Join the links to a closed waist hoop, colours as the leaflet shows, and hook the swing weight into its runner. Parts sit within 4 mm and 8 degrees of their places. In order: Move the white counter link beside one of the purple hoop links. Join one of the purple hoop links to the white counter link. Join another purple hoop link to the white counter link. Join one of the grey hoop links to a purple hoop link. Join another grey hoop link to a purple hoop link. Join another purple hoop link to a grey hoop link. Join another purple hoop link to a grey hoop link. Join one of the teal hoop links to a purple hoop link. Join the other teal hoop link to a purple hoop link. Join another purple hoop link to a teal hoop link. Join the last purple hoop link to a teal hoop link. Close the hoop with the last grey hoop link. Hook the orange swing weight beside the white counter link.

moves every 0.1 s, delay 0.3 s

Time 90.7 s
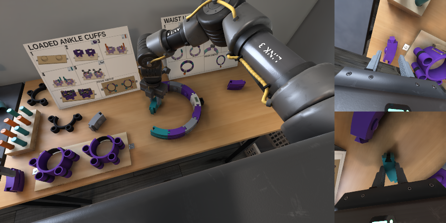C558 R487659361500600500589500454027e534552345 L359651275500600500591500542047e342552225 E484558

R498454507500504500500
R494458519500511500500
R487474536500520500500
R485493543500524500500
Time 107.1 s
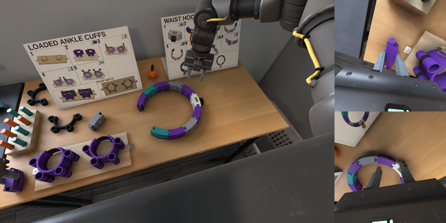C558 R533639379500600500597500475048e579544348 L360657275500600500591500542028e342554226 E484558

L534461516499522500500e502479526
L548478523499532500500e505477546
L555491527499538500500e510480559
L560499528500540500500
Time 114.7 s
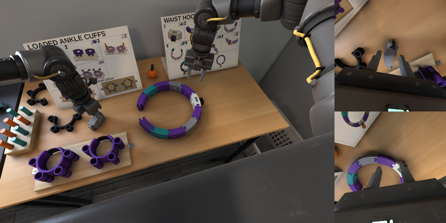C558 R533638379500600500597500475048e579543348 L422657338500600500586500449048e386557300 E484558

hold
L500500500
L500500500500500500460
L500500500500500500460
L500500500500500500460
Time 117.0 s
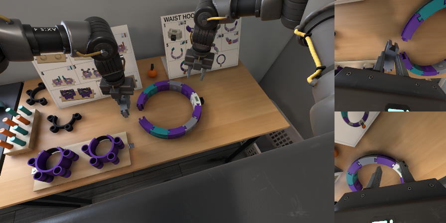C558 R533637379500600500597500475048e579542348 L460639345500600499600500502027e415545312 E484558

L502506500
L501504500
hold
L501501500
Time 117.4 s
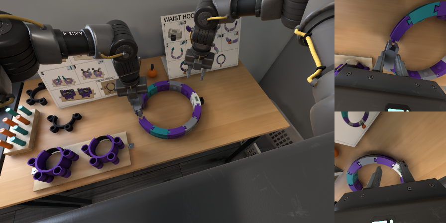C558 R533637379500600500597500475048e579542348 L469642347500600500599500516027e424549314 E484558

hold
hold
hold
L500501500
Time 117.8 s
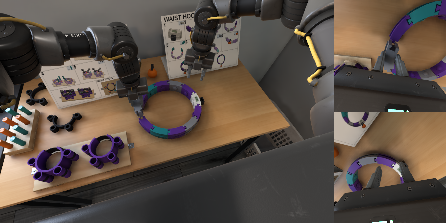C558 R533637379500600500597500475048e579542348 L469643347500600500599500516027e424551314 E484558

L501504499
L501508499
L500510500
L499507500
hold
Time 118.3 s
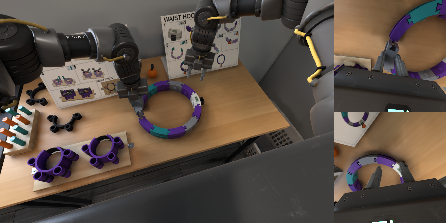C558 R533637379500600500597500475048e579542348 L470645347500600500599500516027e425552314 E484558

hold
hold
L500507500
L500515500
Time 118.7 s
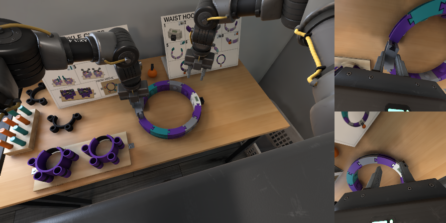C558 R533637379500600500597500475048e579542348 L469647347501600500599499516027e425553314 E484558

L500521500
L500521500
L500517500
L500510500
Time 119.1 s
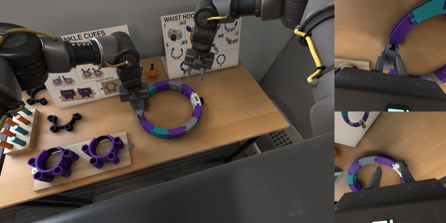C558 R533637379500600500597500475048e579542348 L469651347500600500599500516027e425555314 E484558

hold
L500501500
hold
hold
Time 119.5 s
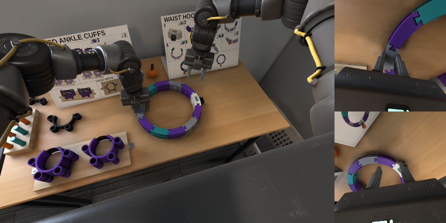C558 R533637379500600500597500475048e579542348 L470657347500600500599500516027e427560314 E484558

L500500500500500501512
hold
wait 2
L500493499
L500480499
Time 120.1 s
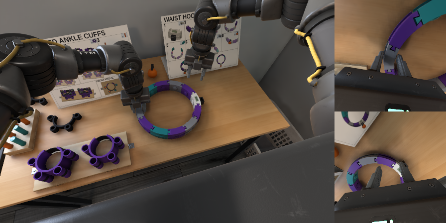C558 R533637379500600500597500475048e579542348 L470657347500600500599500516039e427560314 E484558

L493468497500499500500
L481461493500496500500
L465467487500493500500e460467493
L451480481500489499500e448474487
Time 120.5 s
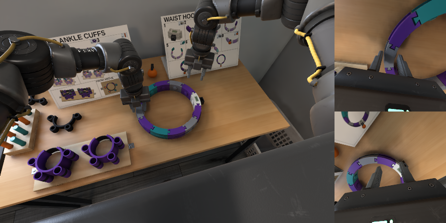C558 R533637379500600500597500475048e579542348 L469652347500600500599500516039e425555314 E484558

L443492476500488499500e443485482
L440498476500487500500e442494478
L439498477500487500500
L440499476499487500500
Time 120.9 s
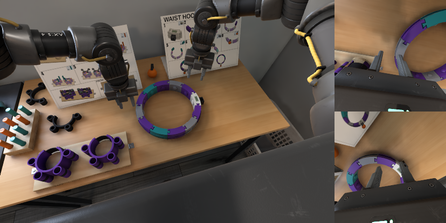C558 R533637379500600500597500475048e579542348 L456641342500600500597500526039e411546311 E484558

L441498476499487500500
L442499476499487500500
L441498476500487500500
L440498476500488500500
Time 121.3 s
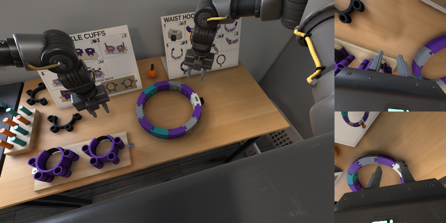C558 R533638379500600500597500475048e579543348 L432641333500600501590499543039e387545300 E484558

L440498476500488501500e462496458
L440498477499487501500e468495459
L441498477500487500500e470497456
L442499477500487500500
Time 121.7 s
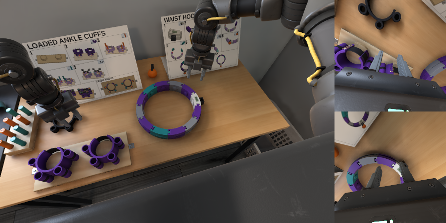C558 R533638379500600500597500475048e579543348 L404640322501600501579499561039e364545280 E484558

L448498479500489500500
L460499484500492500500
L475499490500494501500
L490499496
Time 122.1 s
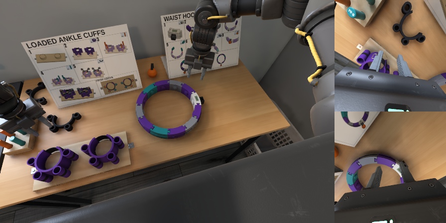C558 R533636379500600500597500475048e579542348 L380638312500600500567500574039e352543262 E484558

hold
hold
L500500500
hold
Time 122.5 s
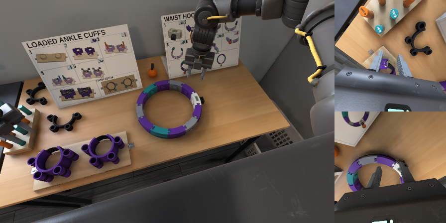C558 R533636379500600500597500475048e579542348 L371638309500600501561500579039e350543257 E484558

B500500495
B500500485
B500500474
R502500500 L502500501 B500500464
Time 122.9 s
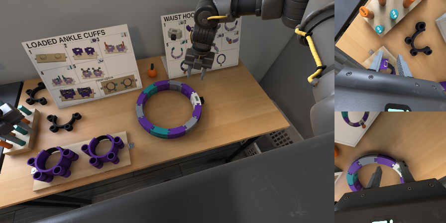C558 R533636379500600500597500475048e580542348 L371638309500600500562500579039e350543258 E484558

R502500500 B500500454
R502500500 L501499501 B500500446
L501499501 B500500440
B500500433
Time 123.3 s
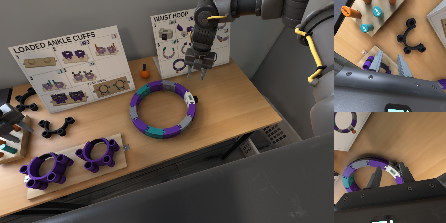C558 R533636379500600500597500475048e579542348 L371638309500600500562500579039e350543258 E484558

R501500499500501500500 L501500500500501500500 B500500428
B500500424
R501500500 L501499500 B500500423
B500500422
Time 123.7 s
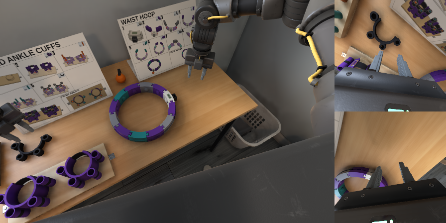C558 R533636379500600500597500475048e584542345 L371638309500600500562500579039e352543262 E484558

B500500422
B500500424
B500500429
B500500432
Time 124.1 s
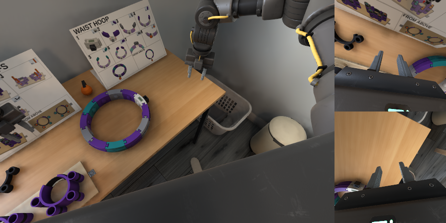C558 R534637379500600500597500474048e584542345 L371638309500600500562500578039e352543263 E484558

B500500439
B500500445
B500500454
L499500499 B500500464
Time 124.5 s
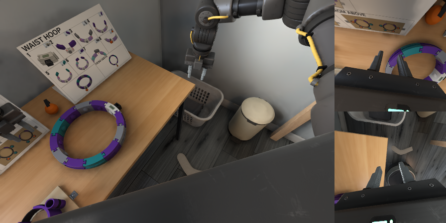C558 R533637379500600500597500474048e579542347 L371638309500600500562500578039e350543258 E484558

R498499500 B500500473
B500500483
R498500500500499500500 L499500498500499500500 B500500493
hold
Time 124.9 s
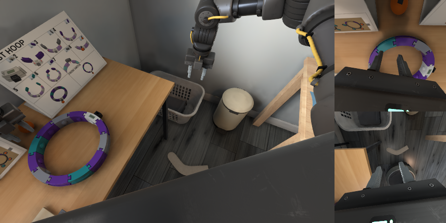C558 R533637379500600500597500474048e580542347 L371638309500600500562500578039e350543259 E484558

R499500499
hold
hold
hold
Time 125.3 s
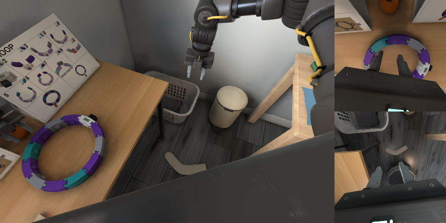C558 R533637379500600500597500475048e579542348 L371638309499600500562500579039e350543257 E484558

L489501504500500500495
L477502508
L464503514
L454503520
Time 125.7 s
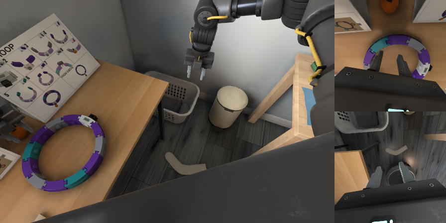C558 R533637379500600500597500475048e579542348 L371638309500600500562500579039e350543257 E484558

L449502525500501500500
L449502527
L452508527
L457515524
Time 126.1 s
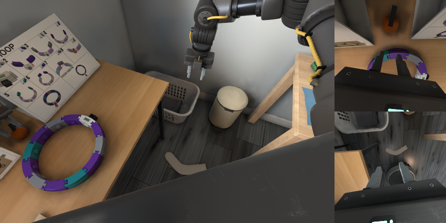C558 R533636379500600500597500475048e579542348 L355639316500600500562500579034e351544259 E484558

L473521515
L488523507
L498516501
hold
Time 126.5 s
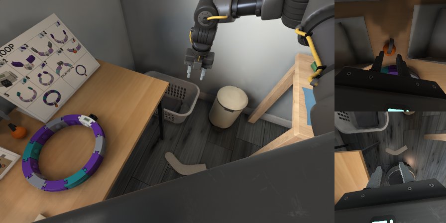C558 R533637379500600500597500475048e579542348 L336643325500600500562500578034e357549271 E484558

hold
hold
hold
hold
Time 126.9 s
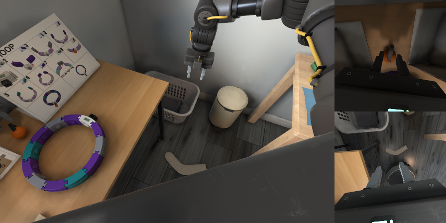C558 R533636379500600500597500475048e579542348 L335649326500600500562500578034e360554275 E484558

L500507500
L501515500
L501518501
L501517501
L501510500
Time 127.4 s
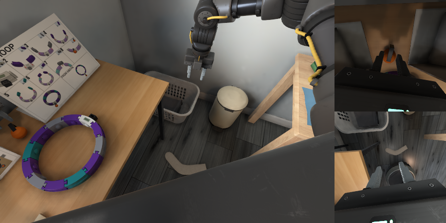C558 R533637379500600500597500475048e579542348 L335649326500600500562500578034e360554275 E484558

L501504500
hold
hold
hold
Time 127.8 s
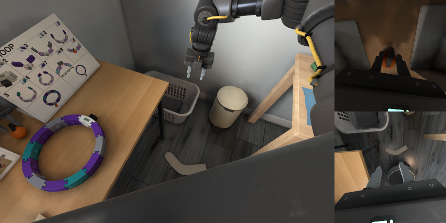C558 R533637379500600500597500475048e579542348 L335656326500600500562500578034e361559277 E484558

L500500500500501500466
hold
L500499500500500500500
hold
hold
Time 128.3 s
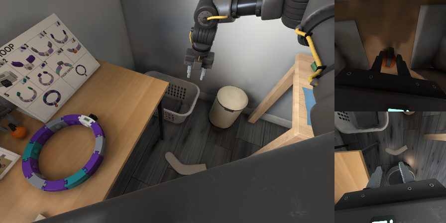C558 R533637379500600500597500475048e579542348 L335656327500600500563500578034e361559277 E484558

hold
L500493500
L500480500
L501462500
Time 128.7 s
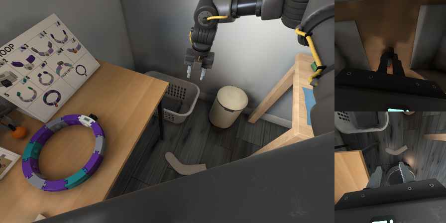C558 R533637379500600500597500475048e579542348 L335656327500600500563500578014e361559277 E484558

L501447499e493463491
L506439500500497500500
L514441502500492500500
L529455506500482500500
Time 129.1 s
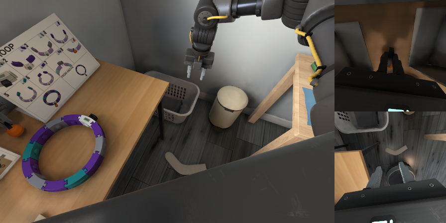C558 R533637379500600500597500475048e580542347 L335649327499600500563500578014e360554275 E484558

L546476509499471499500e502484499
L559490512499464499500e506489506
L564497513500462499500e509491511
L564498513500461500500e512496516
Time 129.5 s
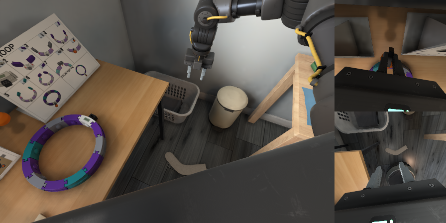C558 R533637379500600500597500475048e579542348 L341626328499600501552500585014e358540271 E484558

L563499512500461499500e516494520
L564500512500460499500e520495524
L564499513500460499500e524492526
L564499513500460499500e526498528
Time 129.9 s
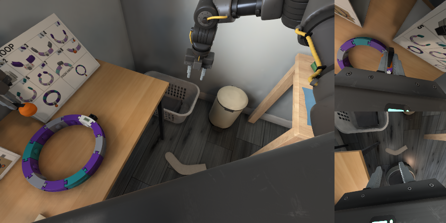C558 R533637379500600500597500475048e579542348 L366624333499600501502499600014e361536275 E484558

L563499513500460499500e528499528
L563502512500460499500e532499529
L561507512500462499500e533503528
L549521509500469499500e530512525
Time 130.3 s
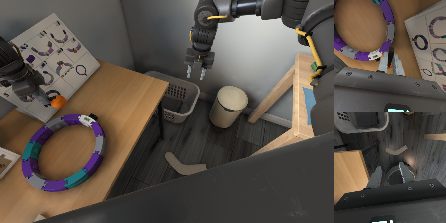C558 R533636379500600500597500475048e579542348 L392624338499600500449499586014e370534285 E484558

L528541505500482500500e519527518
L509549502501493500500e508533510
L500544500e503528505
L498531500
